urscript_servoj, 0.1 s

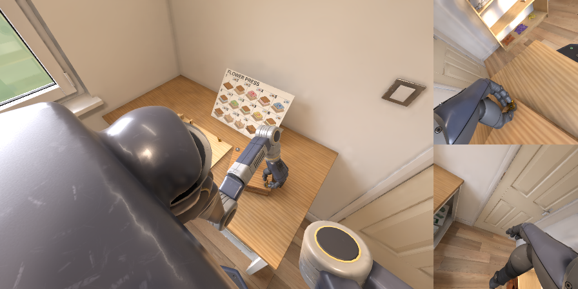R joints -46 68 81 127 -41 -98 -67, 422 -257 1134, 0 0 -100, 100 0 0, 96, tips 15 -12 123, 21 106 124, 4 106 125, -13 107 122, -28 104 102. L joints 12 23 9 75 22 -100 -93, 457 264 897, -5 19 -98, -24 95 20, 15, tips 15 -31 124, 23 -62 125, 7 -60 125, -9 -41 64, -21 -40 57. Torso joints 730. Base. Head 58 50. Camera 76 66 1586, 34 54 -77, 85 -53 0
servoj([-0.8089, 1.1859, 1.4057, 2.2135, -0.7134, -1.7148, -1.1703]) # right
rq_move(0) # right
set_thumb([0.015, -0.012, 0.123]) # right
set_index([0.021, 0.106, 0.124]) # right
set_middle([0.004, 0.106, 0.125]) # right
set_ring([-0.013, 0.107, 0.122]) # right
set_little([-0.028, 0.104, 0.102]) # right
servoj([0.2146, 0.4003, 0.1601, 1.3038, 0.3871, -1.7408, -1.6234]) # left
rq_move(216) # left
set_thumb([0.015, -0.031, 0.124]) # left
set_index([0.023, -0.062, 0.125]) # left
set_middle([0.007, -0.060, 0.125]) # left
set_ring([-0.009, -0.041, 0.064]) # left
set_little([-0.021, -0.040, 0.057]) # left
set_torso([0.730])
set_base([0.000, 0.000, 0.0000])
set_head([1.0096, 0.8731])

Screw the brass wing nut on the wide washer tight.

servoj([-0.8080, 1.1859, 1.4057, 2.2112, -0.7135, -1.7137, -1.1695]) # right
servoj([0.1573, 0.3037, 0.2284, 1.4726, 0.3474, -1.6091, -1.1903]) # left
rq_move(212) # left
set_index([0.024, -0.063, 0.126]) # left
set_middle([0.007, -0.062, 0.125]) # left
set_ring([-0.010, -0.041, 0.065]) # left
set_little([-0.021, -0.040, 0.059]) # left
set_base([0.000, 0.000, 0.0001])
